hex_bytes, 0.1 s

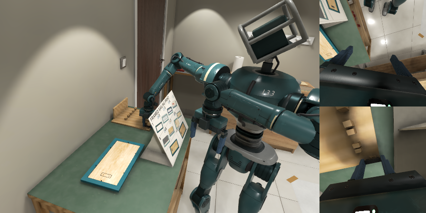R -41 708 1101, -1 100 -2, 95 0 -31, 45. L 200 434 581, 0 100 0, 68 0 -74, 110. Base. Camera 744, 3 45 89, 100 -6 0

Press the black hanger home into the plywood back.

72D7D07B4800800800AEE800800800800800800000800800800
